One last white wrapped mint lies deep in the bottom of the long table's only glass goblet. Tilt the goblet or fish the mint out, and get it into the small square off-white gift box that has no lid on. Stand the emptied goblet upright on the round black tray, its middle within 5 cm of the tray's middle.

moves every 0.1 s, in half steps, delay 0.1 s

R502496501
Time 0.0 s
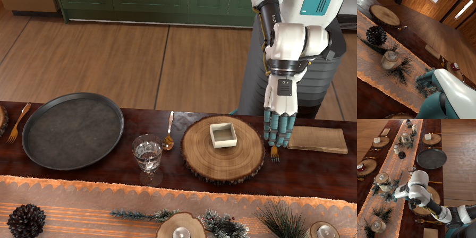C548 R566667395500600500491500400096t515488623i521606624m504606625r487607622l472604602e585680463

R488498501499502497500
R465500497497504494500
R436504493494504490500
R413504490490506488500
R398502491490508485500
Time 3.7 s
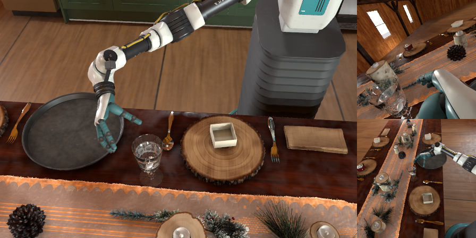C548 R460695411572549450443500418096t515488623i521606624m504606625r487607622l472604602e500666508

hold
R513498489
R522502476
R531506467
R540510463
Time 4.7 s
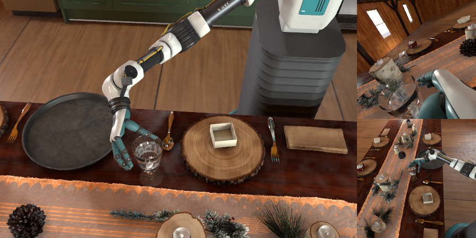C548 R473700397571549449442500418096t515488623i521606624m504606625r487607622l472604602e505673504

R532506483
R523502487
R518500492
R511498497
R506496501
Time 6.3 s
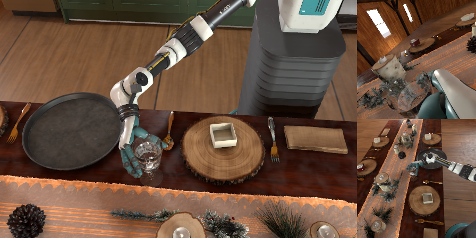C548 R479702393571548450442500418096t515488623i521606624m504606625r487606622l472604602e508677502

Rt500505501m500495500r500495500l500497502
Rt500506500m500495500r500495500l500496502
Rt500506500m500495500r500495500
Rt500505500m500495500r500495500l500497501
Rt500505500m500495500r500495500
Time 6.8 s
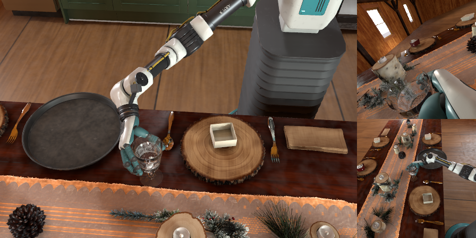C548 R479702393571548449442500418088t515498624i521606624m504597625r488597622l472598606e508677502

Rt500506500m500495500r500495500l500499501
Rt500506500m500495500r500495500l501490503
Rt500506500m500495500r500495500l501486503
Rt500505500m500495500r500495500
Rt500505500m500495500r500495500l500493501
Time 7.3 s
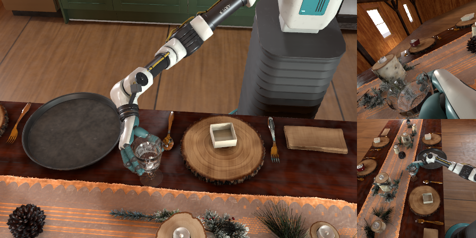C548 R479702393571548449442500418076t515506624i521606624m504589625r488589622l473585609e508677502

Rt500499500m500495500r500495500l500494500
Rm500495500r500495500l500494500
Rt500506500i500497501m500499500r500506500l500506500
Rt501520499i500491503m500497500l500514499
Rt502532496i500485504m500494499
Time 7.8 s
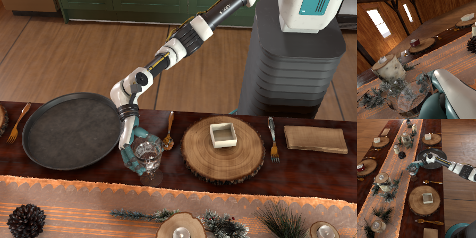C548 R479702393571548449442500418072t515507624i521604625m504585625r488588622l473584609e508677502

Rt502533494i500485503m500491498r500499500
R506484506500500500500r500496500
R512464511502498496500i500491502
R524450527509494491500m500489498r500502500
R539444546517488484500
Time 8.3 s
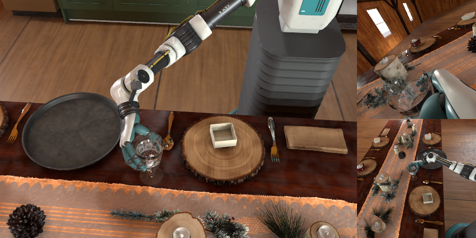C548 R480698394573548451443503418067t514511624i521599626m504586625r488588622l473592608e507677504

R550452559524486481500
R554458565527486478500i499489503m501489499r500498500
R556464564527486478500
R557468562529486479500
R560472562531486480500t505532495m500491499r500502500
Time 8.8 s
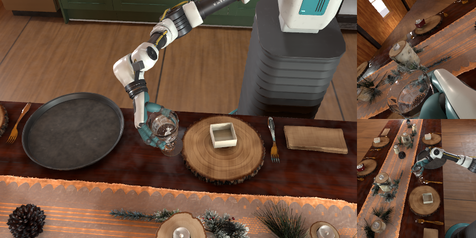C548 R493688410585543470455530416069t513510624i521601626m504585625r488588622l473592608e499670518

R563474561531488480500
R568478559531488480500
R573484555531488480500t506532495i500489503r500498500
R578492553529490479500
R582500551530490478500
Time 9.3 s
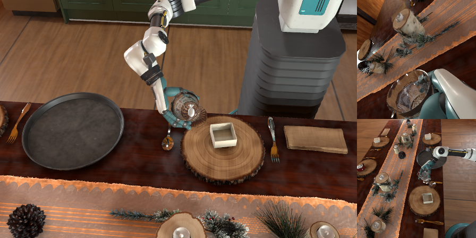C548 R511684425594532490472559425068t514510624i521600626m504585625r488589622l473592608e493656528

R588510552530490478500i499491502r500502500
R592518549528492477500
R592526549526494477500
R592530549526496477500r500498500
R586530546522498480500
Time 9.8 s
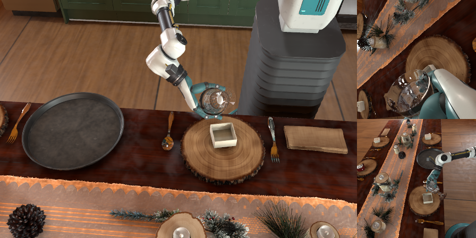C548 R534689438599513502491580441068t515510624i520600626m504585625r488590622l473592608e491646532

R576528541518498483500
R559522534514500487500i500491502r500502500
R545514526510500490500
R528506515506500494500
R514502508m500489499r500498500
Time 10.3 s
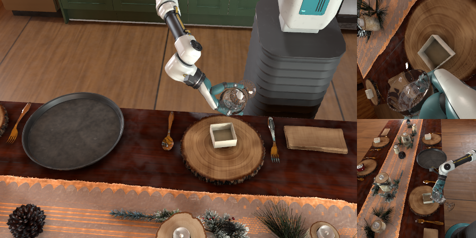C548 R550695447600499504502588452067t515511624i520600626m504586625r488590622l473592608e491645534

hold
hold
R502496501502500501500r500502500
hold
hold
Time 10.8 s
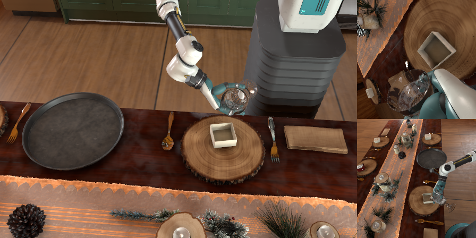C548 R550695448600499504503588453067t515511624i520600626m504586625r488589622l473592608e491646534

Rr500498500
hold
hold
R503496499i500492502r500502500
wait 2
Rr500497500
hold
R502498501503500499500
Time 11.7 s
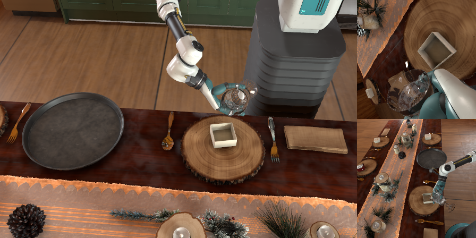C548 R551695447600499504502588453068t515511624i521601626m504586625r488589622l473592608e491647534

R498504499507502495500r500503500
R496512495515504490500
R495516493523504487500
R496514491525504486500i499491502r500496500
R498506492525502486500
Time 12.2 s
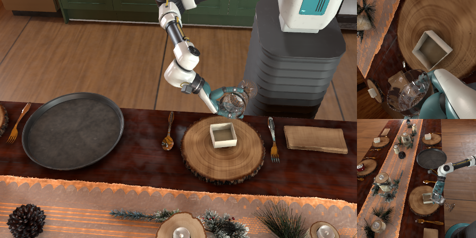C548 R549698446600492501508593464067t515511624i521601626m504586625r488591622l473592608e494659535

R500498496524500485500
R500494496523500487500r500503500
R498494495520500488500
R498492495519500490500
R498492495519500490500r500497500
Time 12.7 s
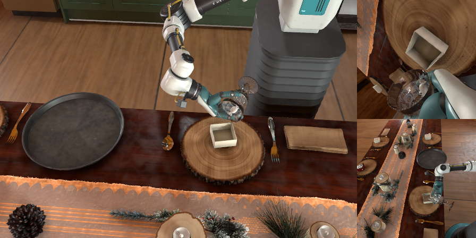C548 R548698444598480497519597483067t515512625i520600626m504587626r488591622l473592608e499672532

R500492496517500489500
R498494495518500487500
R498494495520500488500r500502500
R497494494519500490500
R497492494519500490500
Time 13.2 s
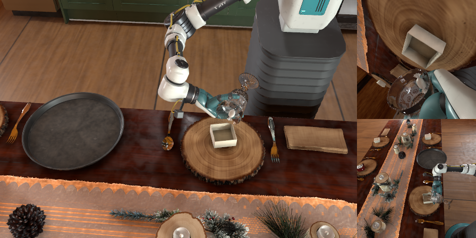C548 R547697442596471493529596500067t516512625i520600626m504587626r487589622l473592608e503679528

R498492495520500488500t503529495i500493502r500498500
R499492493517500489500
R498494492517500489500
R498494492519500490500i500489503m500489499r500502500
R497496494520500488500
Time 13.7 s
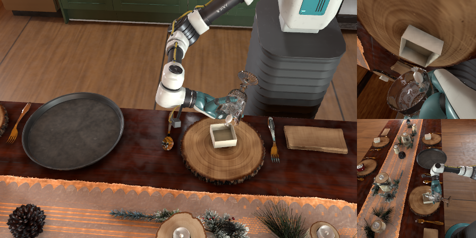C548 R545696439592464487538591515069t515512625i521604625m504586626r488588622l473592608e506683523

R498494495516500491500
R500494496514500491500r500497500
R501494498
hold
Rr500503500
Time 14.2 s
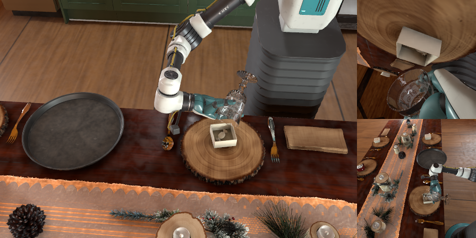C548 R545696438590459483544586526069t515511625i521604625m504586626r487588622l473592608e508685519

hold
hold
R486486497501504507500r500496500
R467476494501508514500
R447472492503512524500
R435478490502516530500r500503500
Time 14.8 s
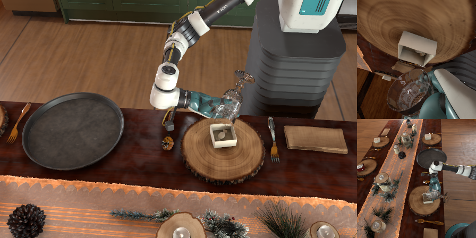C548 R540694436592466480539589524069t515511625i521604625m504586626r487588622l473592608e506682520

R426482490502518535500
R425484492504518536500
R427484493506516535500r500497500
R426484494506516535500
R425484496504516534500
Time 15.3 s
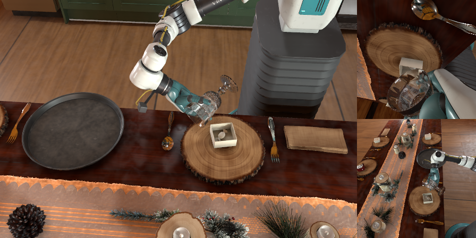C548 R520692433594496465513596523069t515511625i521604625m504586626r487589622l473592608e498669522

R422482497504516536500r500503500
R424482498506516535500
R425482501506518535500i499489503r500501500
R425482501504518534500r500497500
R427482502504518536500
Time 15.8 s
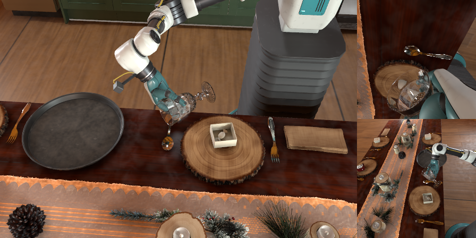C548 R499689431584527452485595527069t515511625i520604625m504586626r487590622l473592608e495661523

R427484502504518536500
R427484502504518536500r500503500
R428486503504516536500
R431488502502516535500i500489503r500501500
R430488499502518535500r500497500
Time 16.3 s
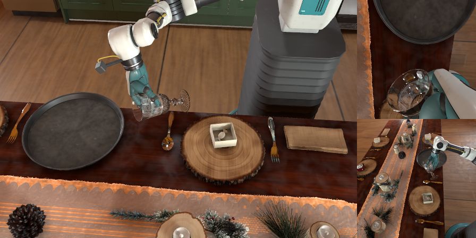C548 R478688430563552442460585533069t515511625i520604625m504586626r487591622l473592608e494657523

R432490500502518535500
R435492499499518536500
R434494501499518536500r500502500
R436496502499518536500
R436498500499518536500
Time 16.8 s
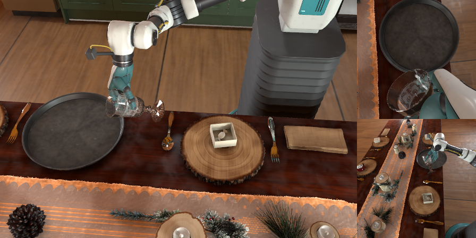C548 R458687429534567434441569541069t515511625i520604625m504586626r487589622l473592608e495660520

R436500500499518536500t503529495r500498500
R438500501497520535500
R439500504497520535500
R442502507500520534500r500502500
R442504510500520534500
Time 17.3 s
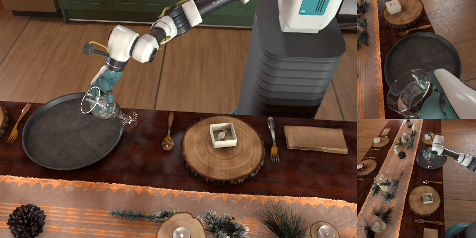C548 R439688429500572430430549551069t515511625i520604625m504586626r487588622l473592608e498667516

R444504511499520536500
R445506514499520536500r500497500
R448506517500520534500
R448508520500520534500
R448508520499520536500r500503500
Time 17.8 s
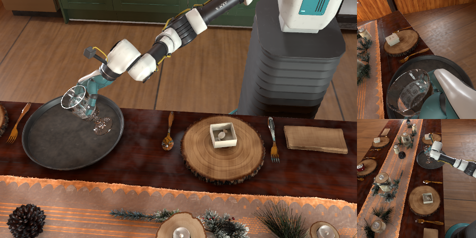C548 R423690432467567433428527564069t515511625i520604625m504586626r487588622l473592608e503674512

R449512523501520537500
R453516525499518536500
R459522526498516533500r500497500
R464524524498512529500
R476528519498508521500
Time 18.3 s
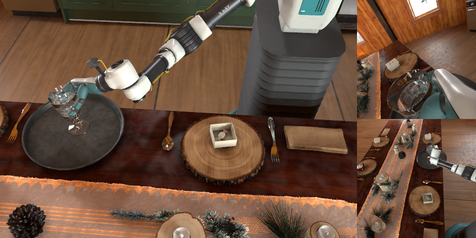C548 R408695438438552440434507574069t515511625i520604625m503586626r487589622l473592608e508680508

R485526515497506514500r500502500
R495516509
hold
Rr500498500
hold
hold
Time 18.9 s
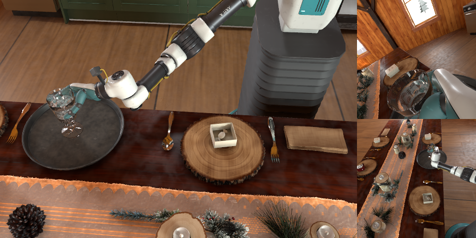C548 R405699440432545442436502577069t515511625i520604625m503586626r487589622l473592608e510682505

Rr500502500
hold
R503492506
R503490506r500498500
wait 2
Rr500502500
hold
R504496502
R503500504r500497500
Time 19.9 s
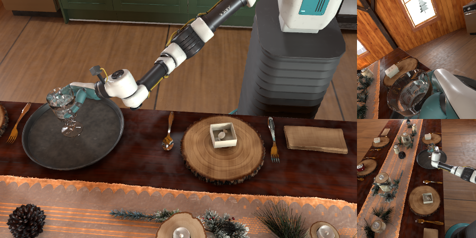C548 R405699440432545442436502577069t515511625i520604625m503586626r487590622l473592608e509682506

R504504505
R505504503
R504504502r500503499
R504504502
R504494502
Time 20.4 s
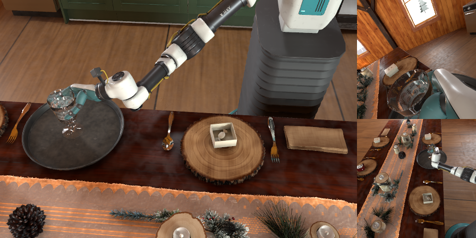C548 R404701440432545442436502577069t515511625i521604625m503586626r487588622l473592608e510682505

Ri500490503r500499500
hold
R503494504
Rr500501500
hold
Rt503528495i500491503m501491499
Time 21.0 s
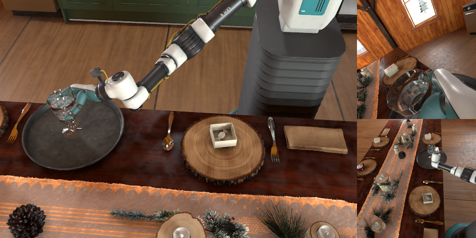C548 R404701440432545442436502577069t515511625i521604625m504586626r487590621l473592608e510682505

Rt501514499i500496502m500495500
Rt500499500i500501500m499500500r500499500
Rt500498500i500502499m500502500r500502500l500502499
Rt500497500m500504500r500504500l500504498
Rt501484499m500515499r500511500l500509496
Rt501475497i500501500m500519499r500512500l500510495
Rt501483498m500514499
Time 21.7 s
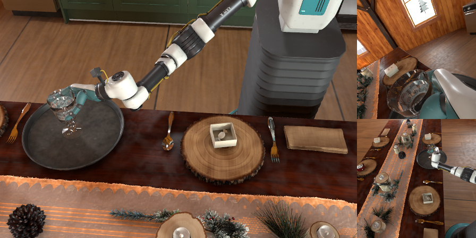C548 R404701440432545442436502577080t515504625i521605624m503593626r487596622l473597606e510682505

Rt500494499r500506500l499504498
Rl499501500
Rl499500500
R510496507499502502500
R518494514501504503500
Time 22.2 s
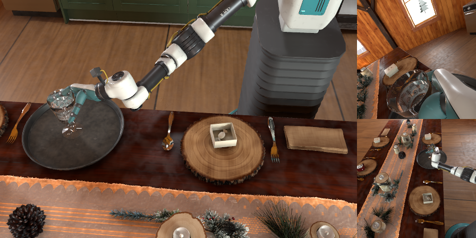C548 R405701440432545442436502577096t515487623i521606624m503607625r487607621l472604602e510682505

R529492522504508502500l500501500
R539490530504510502500
R550488534504512502500
R559486538505512503500
R564484537505512503500
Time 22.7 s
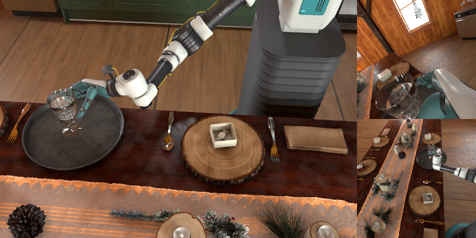C548 R413700447427545449442499582096t515487623i521606624m503607625r487607622l472603603e509685514

R564484534504510505500
R553484528503508504500
R546486525504506502500
R538488518504506502500
R531490514
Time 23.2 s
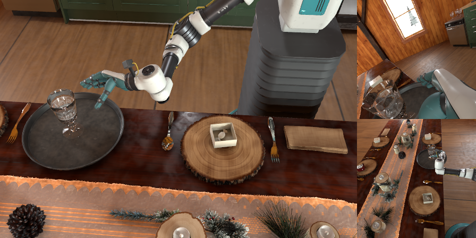C548 R427697455422545456449494586096t515487623i521606624m503607625r487607622l472603603e508686526

R520494509
R509494505500502500500
hold
R502496501
hold
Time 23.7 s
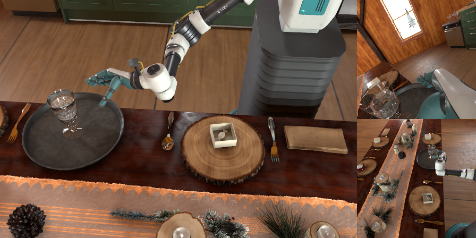C548 R430696456421545458450494587096t515487623i521606624m503607625r487607622l472603603e508686528

hold
hold
R502496501
hold
hold
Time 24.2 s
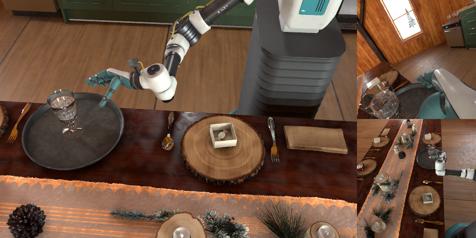C548 R430696456421545458450494587096t515487623i521606624m503607625r487607622l472603603e508686528

R502496501
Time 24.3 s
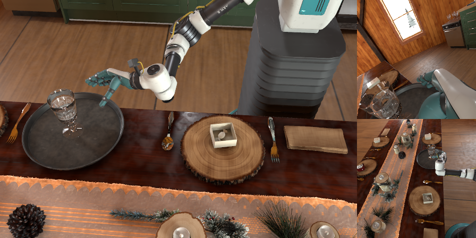C548 R430696456421545458450494587096t515487623i521606624m503607625r487607622l472603603e508686528

done
